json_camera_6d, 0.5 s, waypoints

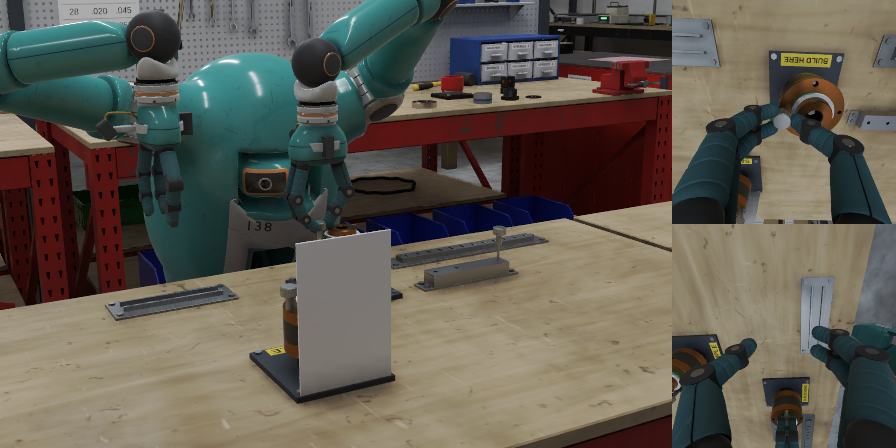R -239 -21 1247, 1 97 25, -45 -21 87, 61, tips 0 -40 146, 12 38 147, -12 38 147. L -24 -7 1356, 2 97 26, 90 -13 42, 11, tips 0 15 145, 12 -13 146, -12 -14 146. Base. Camera 1320, -2 -97 -26
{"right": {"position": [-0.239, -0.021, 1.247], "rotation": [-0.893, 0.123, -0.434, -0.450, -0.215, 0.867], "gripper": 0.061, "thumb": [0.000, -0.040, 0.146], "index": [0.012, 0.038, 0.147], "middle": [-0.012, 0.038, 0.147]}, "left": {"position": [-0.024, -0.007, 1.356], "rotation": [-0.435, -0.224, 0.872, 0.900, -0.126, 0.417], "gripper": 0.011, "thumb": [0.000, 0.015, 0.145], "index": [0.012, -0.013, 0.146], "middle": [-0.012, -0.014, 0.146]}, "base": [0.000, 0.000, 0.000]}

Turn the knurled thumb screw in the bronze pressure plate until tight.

{"right": {"position": [-0.240, -0.021, 1.247], "rotation": [-0.892, 0.126, -0.434, -0.451, -0.213, 0.867], "gripper": 0.061, "thumb": [0.000, -0.040, 0.146], "index": [0.012, 0.039, 0.147], "middle": [-0.012, 0.039, 0.147]}, "left": {"position": [-0.025, -0.007, 1.354], "rotation": [0.458, -0.236, 0.857, 0.889, 0.102, -0.447], "gripper": 0.000, "thumb": [0.000, 0.004, 0.140], "index": [0.012, -0.005, 0.143], "middle": [-0.012, -0.005, 0.143]}, "base": [0.000, 0.000, 0.000]}
